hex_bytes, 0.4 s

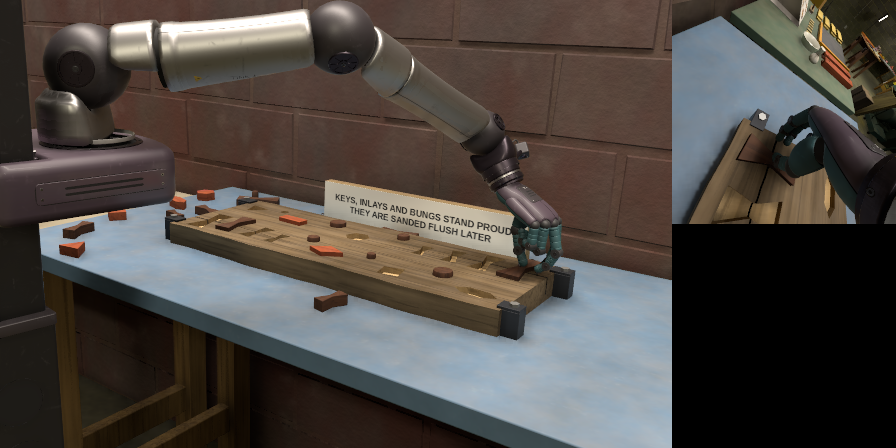R 346 379 1173, -1 100 2, 75 2 -67, 18, tips 16 30 124, 24 63 125, 6 64 125, -10 40 66, -21 39 59. Base. Camera 444, 1 27 96, 100 -3 0

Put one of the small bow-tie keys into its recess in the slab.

5395EC69680F804865CB17EC79682A80585281780083581D80080180D7FE7F9810800800800
